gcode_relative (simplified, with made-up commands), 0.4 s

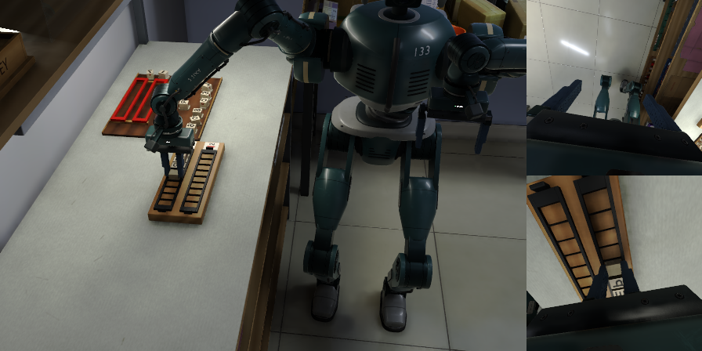R 344 -517 870, 1 -1 -100, 6 -100 1, 24. L 398 122 1069, 0 0 -100, 0 -100 0, 110. Base. Camera 1467 -58 1790, -77 -16 -62, -19 98 -1

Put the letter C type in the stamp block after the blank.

T1 G91 G1 X0.0 Y-0.4 Z0.8 A0.0 B0.0 C0.0 S35.6
